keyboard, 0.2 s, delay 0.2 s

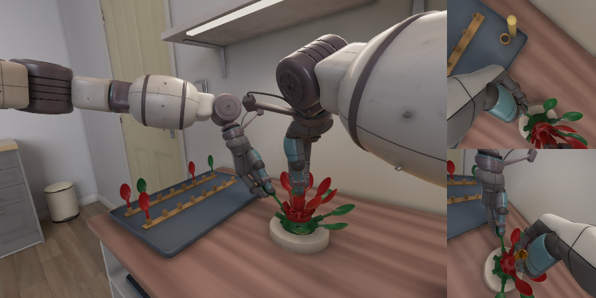R 155 194 453, 0 100 0, 34 0 94, 17, tips 21 39 153, 33 77 154, 9 77 154. L 104 248 551, 45 54 -71, 14 -83 -54, 0, tips 21 -50 152, 33 -64 154, 8 -62 154. Base. Camera 323, -2 23 97, 100 7 0

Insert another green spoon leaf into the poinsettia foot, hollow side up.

R> x15 thumb 1 1 0 L> d4 f5 s8
